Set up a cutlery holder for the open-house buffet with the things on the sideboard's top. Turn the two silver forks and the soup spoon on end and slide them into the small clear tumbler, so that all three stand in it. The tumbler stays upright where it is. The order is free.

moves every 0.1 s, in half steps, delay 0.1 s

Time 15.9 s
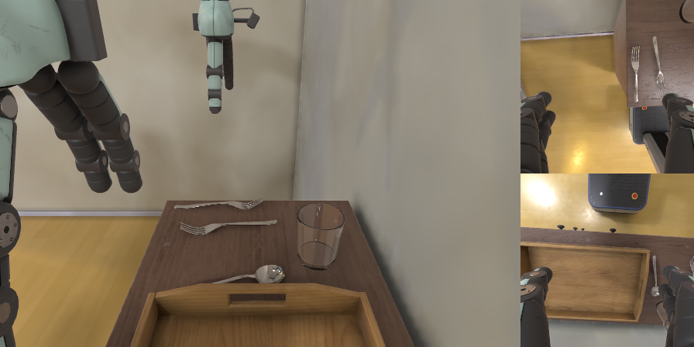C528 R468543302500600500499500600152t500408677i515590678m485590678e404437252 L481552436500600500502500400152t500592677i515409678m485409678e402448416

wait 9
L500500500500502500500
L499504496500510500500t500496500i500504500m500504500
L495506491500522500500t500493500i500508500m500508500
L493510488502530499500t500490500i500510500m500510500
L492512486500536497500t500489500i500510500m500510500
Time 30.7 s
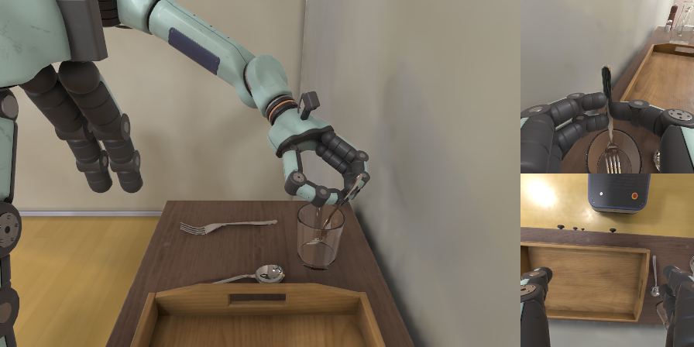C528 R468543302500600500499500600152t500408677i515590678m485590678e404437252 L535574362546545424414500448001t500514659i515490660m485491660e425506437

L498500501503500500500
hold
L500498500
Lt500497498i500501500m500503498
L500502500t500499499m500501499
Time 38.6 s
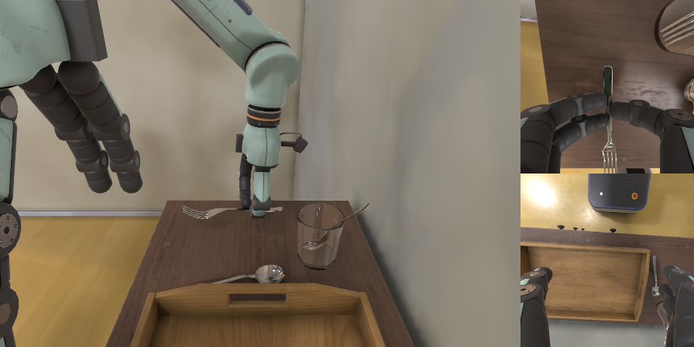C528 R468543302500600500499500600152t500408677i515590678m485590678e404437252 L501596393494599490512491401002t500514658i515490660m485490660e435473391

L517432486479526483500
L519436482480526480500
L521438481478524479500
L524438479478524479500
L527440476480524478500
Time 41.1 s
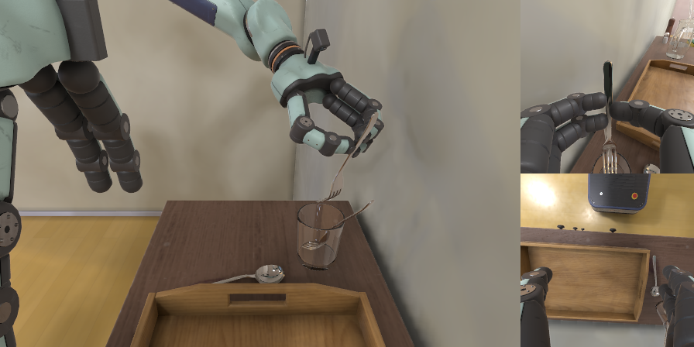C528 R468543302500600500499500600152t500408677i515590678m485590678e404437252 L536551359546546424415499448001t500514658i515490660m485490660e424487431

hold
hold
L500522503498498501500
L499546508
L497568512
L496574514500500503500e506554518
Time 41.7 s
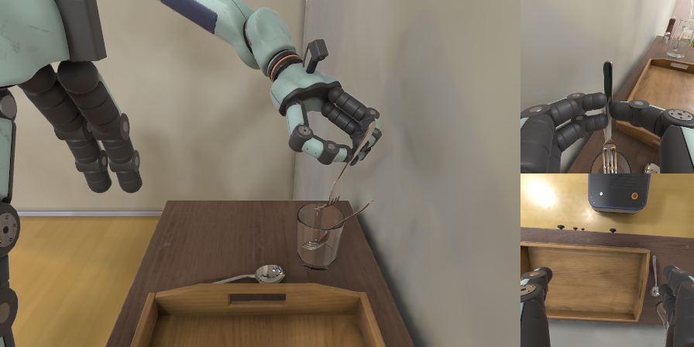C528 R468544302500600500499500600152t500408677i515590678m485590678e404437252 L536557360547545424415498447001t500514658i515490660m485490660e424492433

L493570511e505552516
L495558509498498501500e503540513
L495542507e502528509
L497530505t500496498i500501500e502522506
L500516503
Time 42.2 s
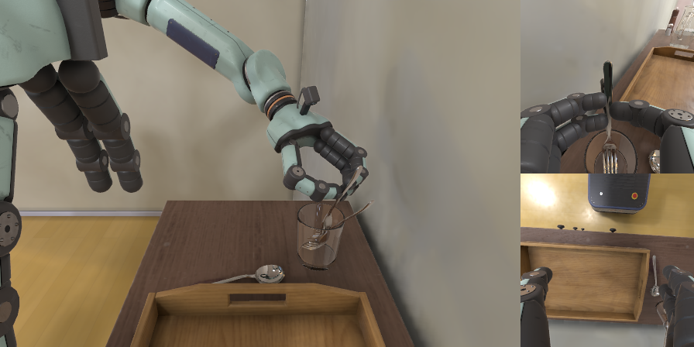C528 R468543302500600500499500600152t500408677i515590678m485590678e404437252 L535573363547545424416497446001t500514658i515490660m485490660e425503436

L500504500
hold
hold
L500502500t500498498m500502499
L500506500t500499500i500501500m500501500
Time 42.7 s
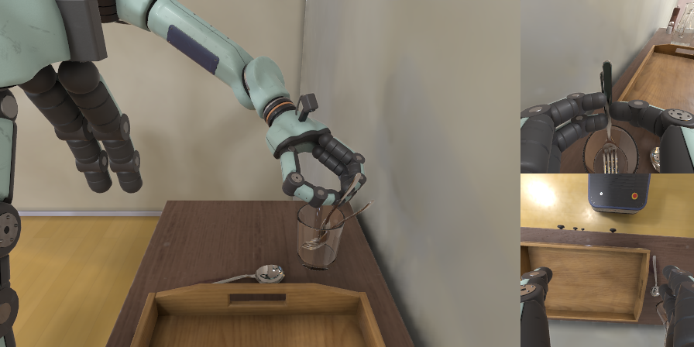C528 R468544302500600500499500600152t500408677i515590678m485590678e404437252 L535574363547545424416497446001t500514658i515490660m485490660e425503436

Lt500501500i500499500m500499500
hold
Lt500501500i500498500m500498500
Lt500502500i500498500m500498500
Lt500504500i500496500m500496500
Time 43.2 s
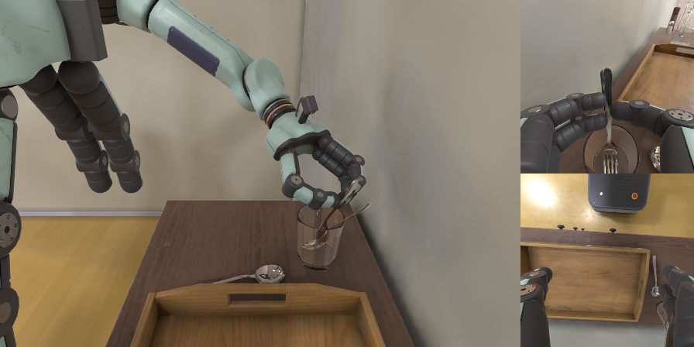C528 R468543302500600500499500600152t500408677i515590678m485590678e404437252 L535575363547545424416497446004t500515659i515489660m485489660e426504436

Lt500507500i500492500m500492500
Lt500509500i500490500m500490500
Lt500511501i500488500m500488500
Lt500507500
hold
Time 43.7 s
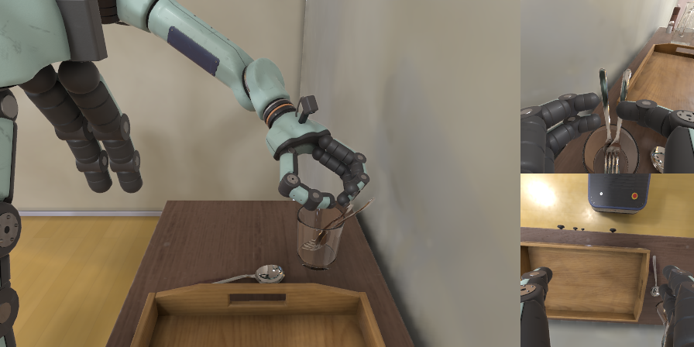C528 R468543302500600500499500600152t500408677i515590678m485590678e404437252 L535575363547545424416497446027t500526659i515477660m485477660e426504436

hold
hold
L495488507506506495500t500499500
L490476513514510489500t500503500i500496500m500496500
L484468515520514487500t500506500i500493500m500493500
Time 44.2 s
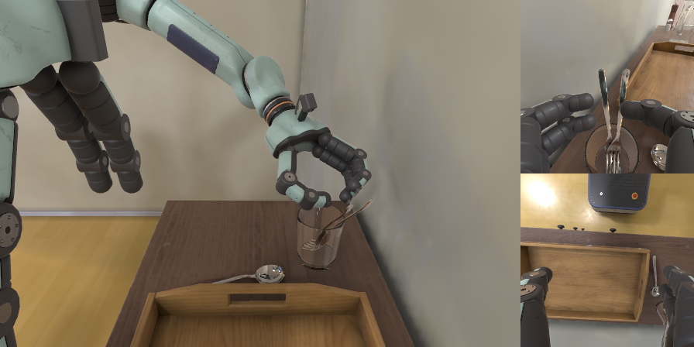C528 R468544302500600500499500600152t500408677i515590678m485590678e404437252 L534573364546547424414503449033t500528659i515473660m485473660e425501437

L480466513523518484500t500510503i500490503m500490503
L479464509525520480500t500511509i500490508m500490508
L478468505525520480500t500512513i500492511m500488513
L478470497525522483500t500510514i500489515m500492513
L480474490525522483500t500510509i500489510m500494508
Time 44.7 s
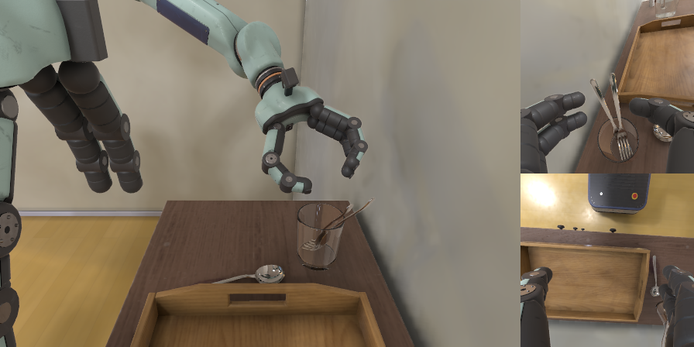C528 R468543302500600500499500600152t500408677i515590678m485590678e404437252 L528564366541556428409527468065t500545672i515458672m485456673e421489436

L480480485525522483500t500510505i500488506m500489505
L481484482524524481500t500511502i500489502m500487503
L480486478524526481500t500512501i500488501m500486502
L480490475523524484500t500512500i500488500m500488501
L479496470523524484500t500511500i500488500m500488500
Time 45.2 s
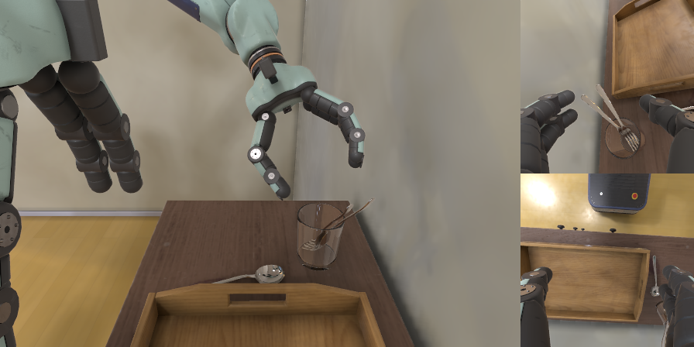C528 R468543302500600500499500600152t500408677i515590678m485590678e404437252 L523560361536565433411546496100t500562677i515440678m485440679e419480431

L481500469523526484500t500511499i500488499m500488499
L481504466522526485500t500511500i500488500m500488500
L481510466522526485500t500513500i500489500m500488500
L481514466522528485500t500511500i500490500m500490500
L484518467520528487500t500508500i500494500
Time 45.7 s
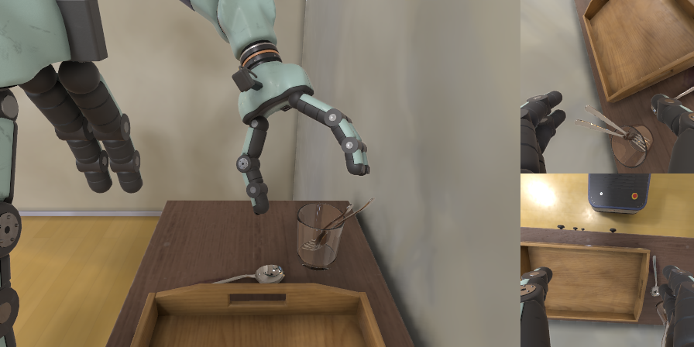C528 R468543302500600500499500600152t500408677i515590678m485590678e404437252 L517563353531573439422556527136t500580677i515422678m485422678e421475425

L487524467520528487500t500503500
L487528467520528487500t500499500
L486532470520530487500
L488538471519530488500t500499500
L490544475519530488500
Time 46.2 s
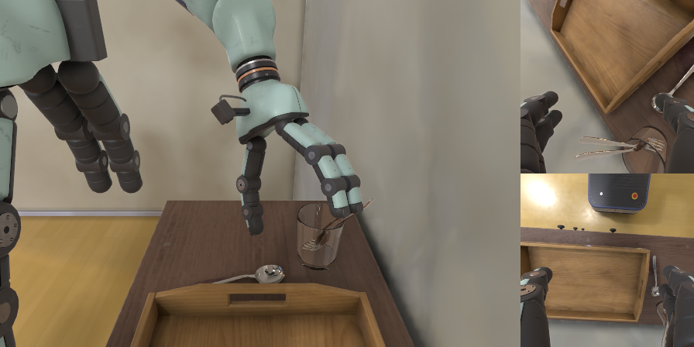C528 R468543302500600500499500600152t500408677i515590678m485590678e404437252 L514571345525580445440557556140t500581677i515419678m485420678e426475419

L494548479519530488500
L495552481519530488500
L497556487517530489500
L498552491514526492500
L499544496511520494500
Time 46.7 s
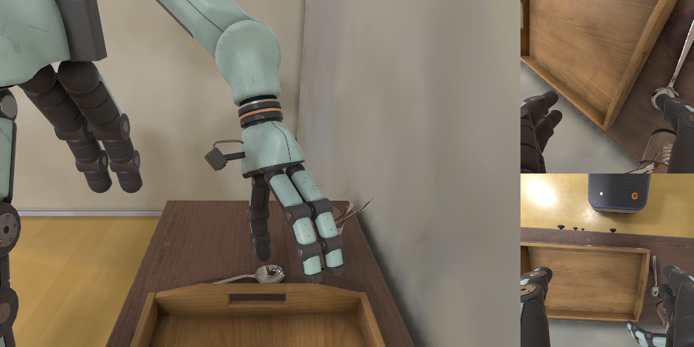C528 R468544302500600500499500600152t500408677i515590678m485590678e404437252 L513585341519586452464551578140t500582677i515419678m485420678e433482413

L499524498506510495500
hold
L498500501500500500500
L500500500
hold
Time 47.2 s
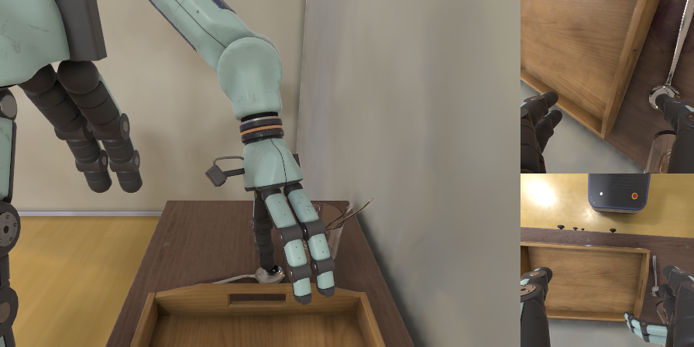C528 R468543302500600500499500600152t500408677i515590678m485590678e404437252 L512588340518587453469550581140t500582677i515419678m485420678e434483412

hold
L500502500
L500508500
L501512502
L501510502
L501508502
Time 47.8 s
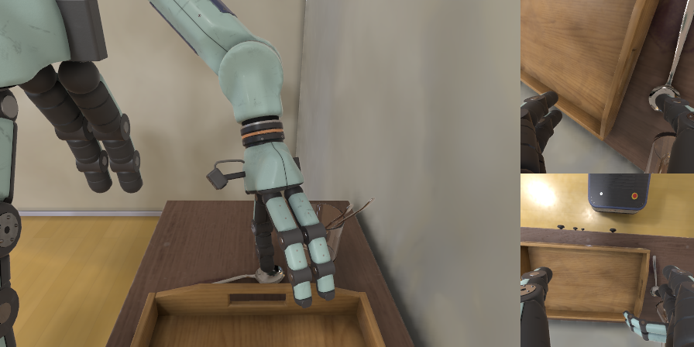C528 R468544302500600500499500600152t500408677i515590678m485590678e404437252 L513590340518587453469550581140t500582677i515419678m485420678e434484412

L500510500
L500510500
L500510500
L500510500
L499510498
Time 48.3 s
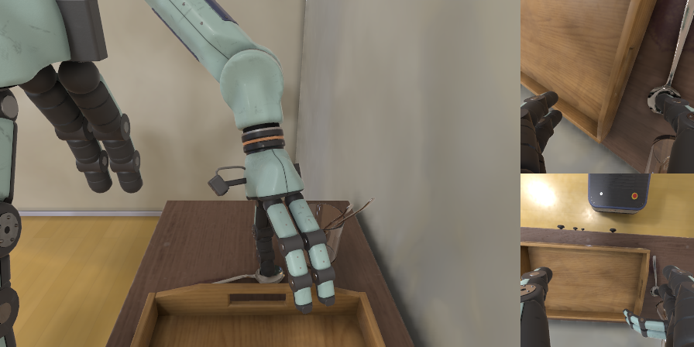C528 R468543302500600500499500600152t500408677i515590678m485590678e404437252 L513592341518587453469550581140t500582677i515419678m485420678e435486412

L500510500
L499498498
hold
hold
hold
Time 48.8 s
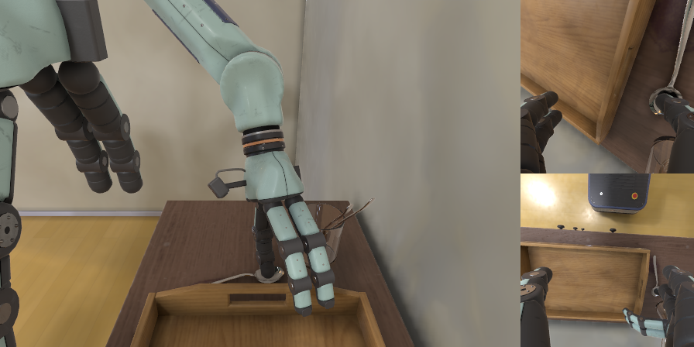C528 R468544302500600500499500600152t500408677i515590678m485590678e404437252 L513593341518587454469550581140t500582677i515419678m485420678e435486412

L500500500
hold
L500500503
L499502508
L498502517
L498502527
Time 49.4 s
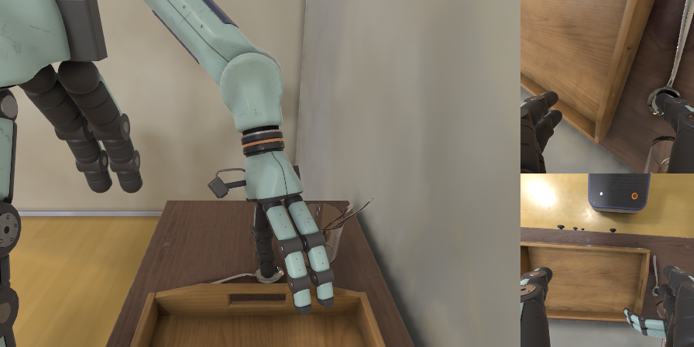C528 R468543302500600500499500600152t500408677i515590678m485590678e404437252 L513593342518587453469550581140t500582677i515419678m485420678e435486413

L496500537
L494500548
L495500555
L497502558t500501499
L496502557
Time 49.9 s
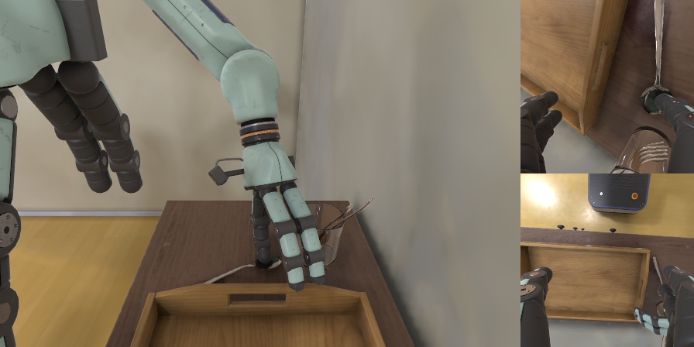C528 R468543302500600500499500600152t500408677i515590678m485590678e404437252 L511593353518587453469550581140t500582677i515419678m485420678e431487421

L495500555
L495500552
L496502544
L498502530
L500502516
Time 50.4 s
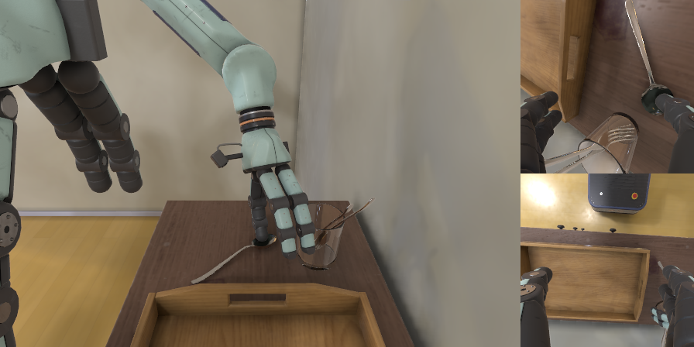C528 R468543302500600500499500600152t500408677i515590678m485590678e404437252 L510593367518587453469550581140t500582676i515419678m485420678e427488427

Lt500501500
hold
hold
hold
Lt500501500
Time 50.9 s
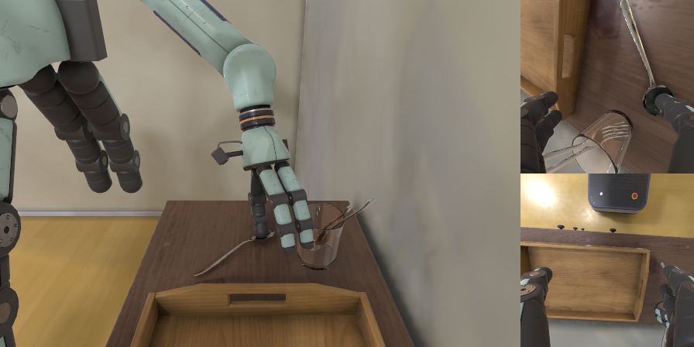C528 R468543302500600500499500600152t500408677i515590678m485590678e404437252 L510594368518587454469550581140t500582676i515419678m485420678e427488428

hold
L499496498t500498500i500502500m500502500
L499484498t500494500i500506500m500506500
L497472500501500502500t500491500i500509500m500509500
L493460498507498502500t500490500i500511500m500510500
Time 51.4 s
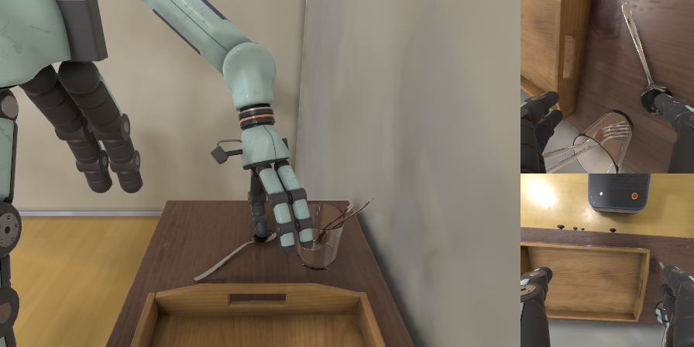C528 R468544302500600500499500600152t500408677i515590678m485590678e404437252 L510592368518587454469550581132t500578677i515423678m485424678e426485427

L486460496511494501500t500492500i500511500m500511500
L481464495515492503500t500494500i500511500m500511500
L475474494517490505500t500495500i500511500m500511500
L469484494519490505500t500494500i500511500m500511500
L467494493519490505500t500493500i500512500m500512500
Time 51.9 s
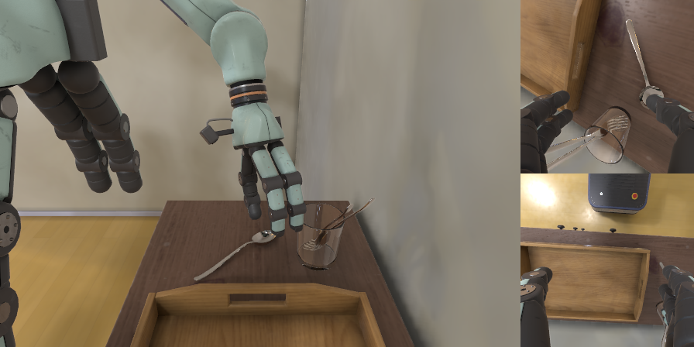C528 R468543302500600500499500600152t500408677i515590678m485590678e404437252 L505583367518592465462539584105t500567677i515440678m485440678e423470418

L464502493521490504500t500492500i500512500m500512500
L461510493521488504500t500491500i500512496m500512496
L463516491521488504500t500491500i500512490m500511490
L463524491518490504500t500491500i500511486m500511486
L464530493520490502500t500491499i500510486m500510486
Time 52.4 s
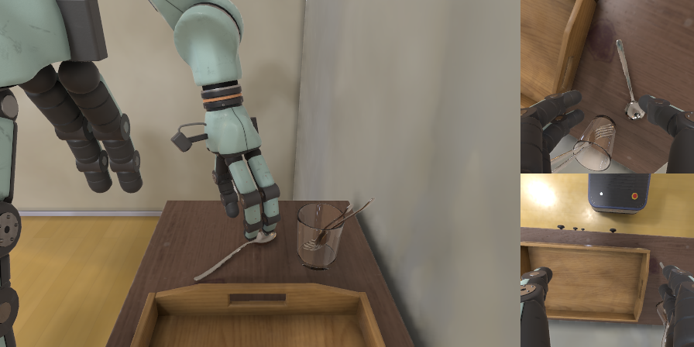C528 R468543302500600500499500600152t500408677i515590678m485590678e404437252 L496586365517597484452522585073t500554677i515459672m485459672e422460404

L468534495520490502500t500491494i500509491m500510491
L471536492520490502500t500490488i500509495m500510495
L476538496520488502500t500489485i500503499m500503499
L482534496518490501500t500490488i500503500m500503500
L489530496516492500500t500490493i500503500m500502500
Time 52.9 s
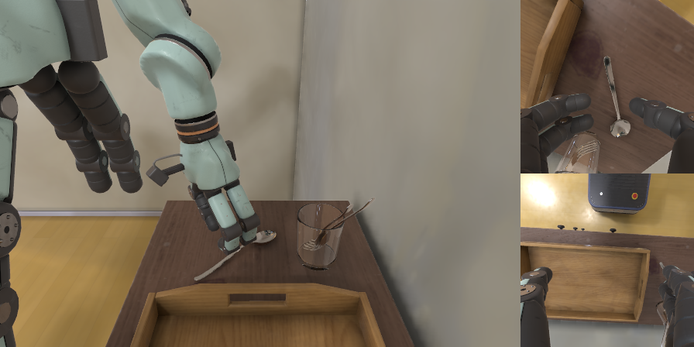C528 R468543302500600500499500600152t500408677i515590678m485590678e404437252 L488595365516599502444507582045t500538663i515471660m485471660e426458387

L495524497513494500500t500492497
L497518500508494501500t500501503i500501499
L499510498506498501500t500500501i500506498m500506498
Lt500498499i500501500m500501500
Li500500501
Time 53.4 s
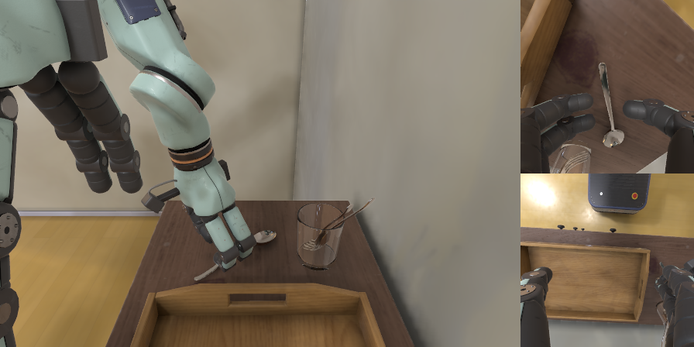C528 R468543302500600500499500600152t500408677i515590678m485590678e404437252 L487600364516598511440500580034t500532661i515475659m485475659e428460379

hold
L500504500500496500500t500497499i500502500m500503500
L499514498500490500500t500495500i500505500m500505500
L498526497500486500500
L498534497500486500500t500496500
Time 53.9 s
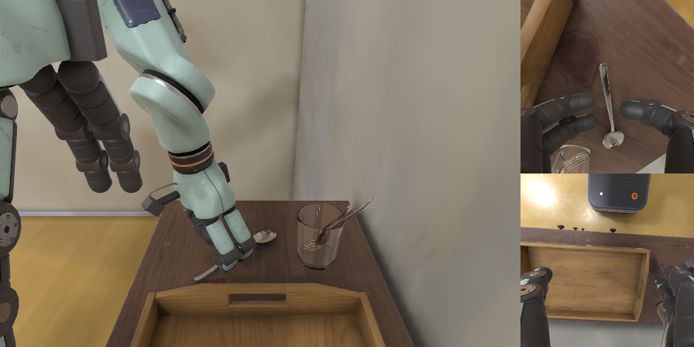C528 R468543302500600500499500600152t500408677i515590678m485590678e404437252 L487602364515598512437500577026t500526658i515477660m485478660e430462377

L500532497500490500500t500501500i500501500
L500526500t500498499i500503499m500503499
L500516500t500499500i500501500m500501500
Lt500498500i500501500m500501500
Li500499501m500499501
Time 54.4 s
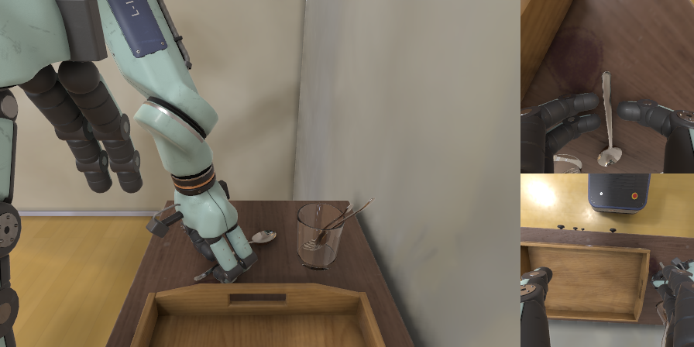C528 R468543302500600500499500600152t500408677i515590678m485590678e404437252 L486609364514598513432500573020t500523658i515481659m485481660e433465374

hold
L500500500m500499500
Lt500497500i500502500m500503500
Lt500495500i500505500m500505500
Lt500495500m500505500
Lt500496500i500505500m500505500
Lt500497500i500505500m500505500
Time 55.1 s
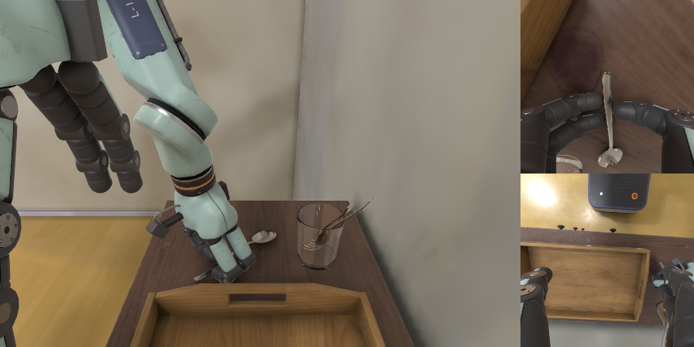C528 R468543302500600500499500600152t500408677i515590678m485590678e404437252 L487608364514598513432500573010t500517658i515485660m485485660e433465374

Lt500497500i500505500m500505500
Lt500497500i500505500m500505500
Lt500496500i500505500m500505500
Lt500500499i500500499m500500499
L500502500t500499499i500501499m500501499
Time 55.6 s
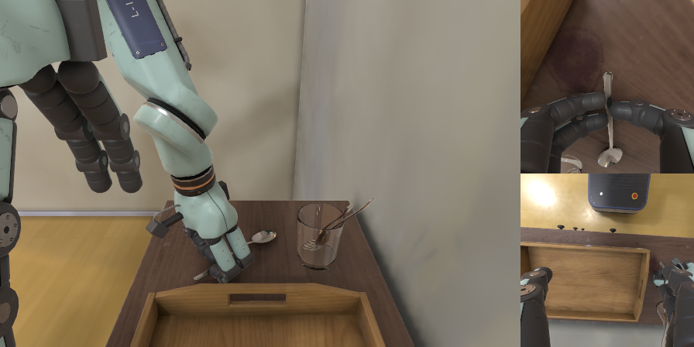C528 R468543302500600500499500600152t500408677i515590678m485590678e404437252 L486608363514598513432500573002t500515659i515490661m485491661e433465374

Lt500498498m500501498
Lt500497499i500503499m500502499
hold
L500502500
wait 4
L501492502
L501476502497498500500
L506450501492492496500
L510430503486486496500
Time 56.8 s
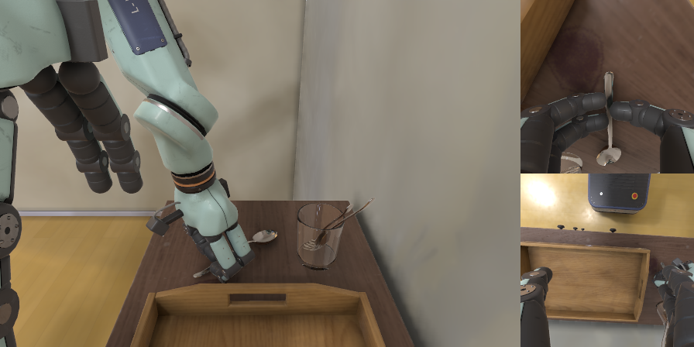C528 R468544302500600500499500600152t500408677i515590678m485590678e404437252 L487605364514598512431501573002t500515659i515490660m485491659e430462377

L515424503479480493500
L521430507474476493500
L525436506471476492500
L528438506472476494500
L532442505471474495500
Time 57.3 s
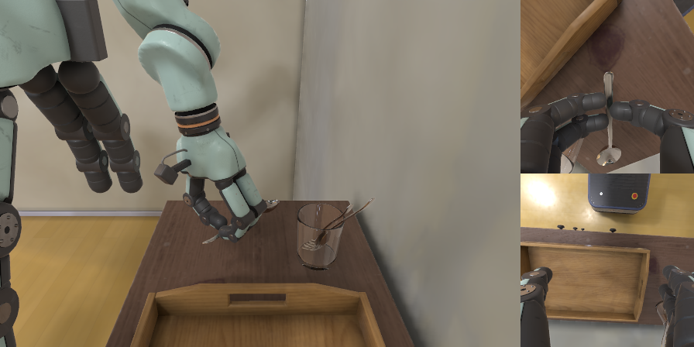C528 R468543302500600500499500600152t500408677i515590678m485590678e404437252 L492587364520598495419520556002t500515659i515490660m485491659e421454394

L535444506469474496500
L538446506470476498500
L539448505470476498500
L541450503469476499500
L544454504468476502500
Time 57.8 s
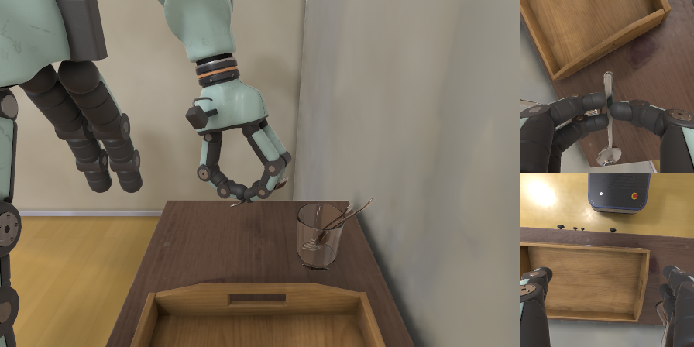C528 R468543302500600500499500600152t500408677i515590678m485590678e404437252 L502572365526593475410533528002t500515659i515490660m485491659e416456409

L544458504468478502500
L544460501467478503500
L544464501468478505500
L545468503468478505500
L546472500468480505500
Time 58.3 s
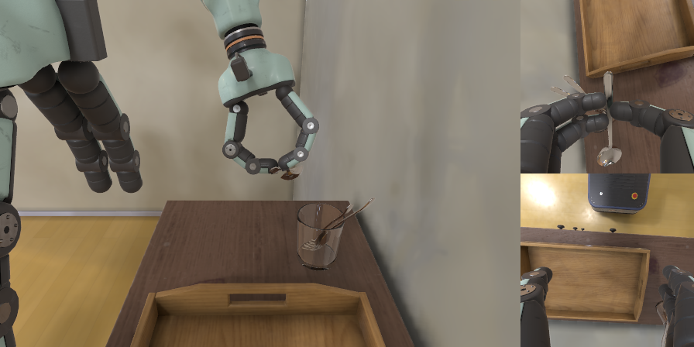C528 R468543302500600500499500600152t500408677i515590678m485590678e404437252 L514561365530584455406533499002t500515659i515490660m485491659e417463418

L543476499468480508500t500496498m500501500
L542480498466480509500
L540484496466482509500
L539488495467482510500
L538492493467484510500
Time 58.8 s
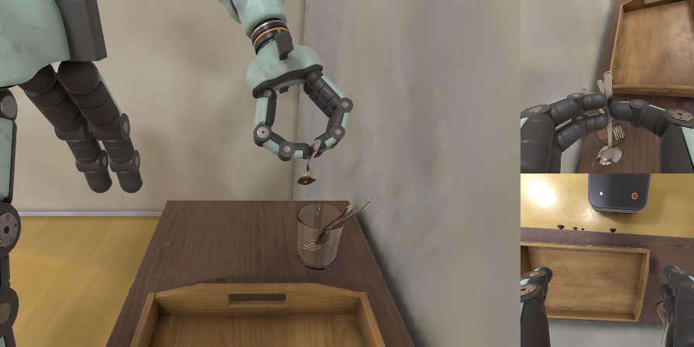C528 R468543302500600500499500600152t500408677i515590678m485590678e404437252 L525555364534570437406521474002t500514659i515490660m485491660e421474424

L534498491466484512500
L529504492467486513500
L524504491473488511500
L518506494479490509500
L508504494487494506500
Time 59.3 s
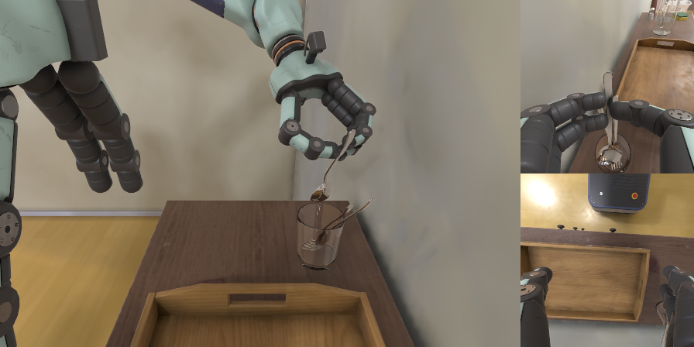C528 R468544302500600500499500600152t500408677i515590678m485590678e404437252 L533555362535556425409501459001t500514659i515490660m485491660e426486427

hold
hold
hold
L501518502
L501538504498498501500
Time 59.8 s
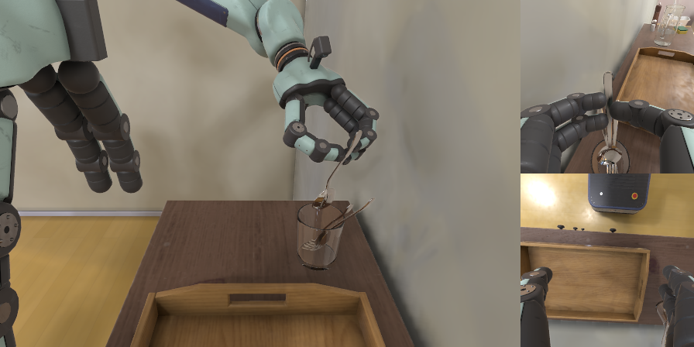C528 R468543302500600500499500600152t500408677i515590678m485590678e404437252 L534555361536553423410498457001t500514659i515490660m485491660e427488427

L499556508498498504500
L497562510
L495558509
L495548507500498500500
L497534505
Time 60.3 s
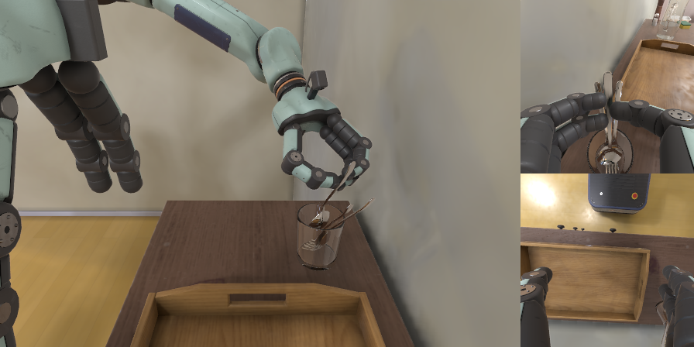C528 R468544302500600500499500600152t500408677i515590678m485590678e404437252 L533570363535553423410496456001t500514659i515490660m485491660e429497430

L497524505
L498512504
L500504500500500503500
hold
hold
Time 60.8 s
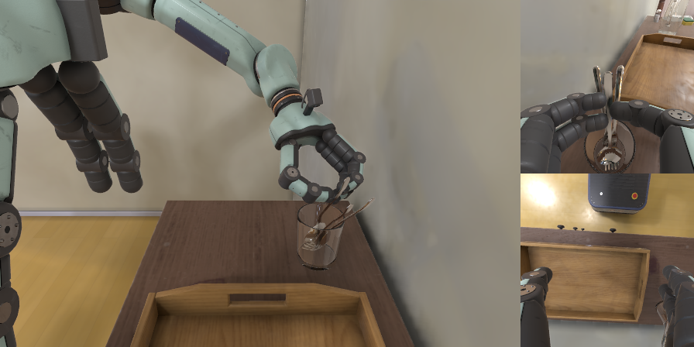C528 R468543302500600500499500600152t500408677i515590678m485590678e404437252 L533574364535553423411495456001t500514659i515490660m485491660e429499430

L500502500t500497498i500501500
L498504501t500499499m500501500
Lt500501500i500499500m500499500
L500500500
Lt500501500i500498500m500498500
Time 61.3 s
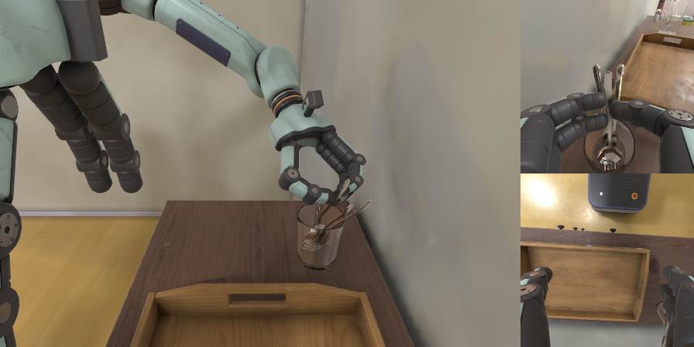C528 R468544302500600500499500600152t500408677i515590678m485590678e404437252 L533575364535553423411495456002t500515659i515490660m485490660e429499430

Lt500502500
Lt500504500i500496500m500496500
Lt500506500i500493500m500492500
Lt500509500i500490500m500489500
L498498504t500510501i500488500m500488500
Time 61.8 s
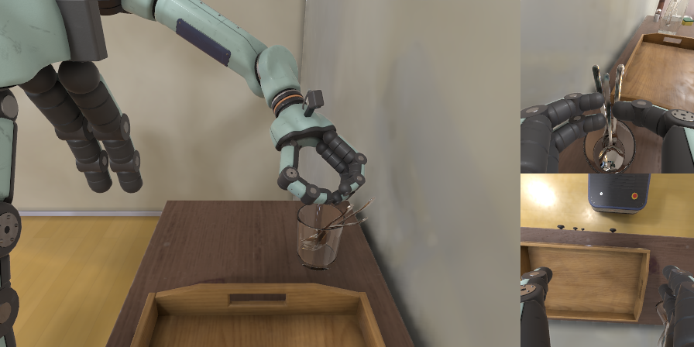C528 R468543302500600500499500600152t500408677i515590678m485590678e404437252 L533575364535553423411495456013t500520659i515485660m485484660e429499430

L490486520t500507500m500491500
L481470538
L475452555i500497500
L471440566
L468432569e454458531
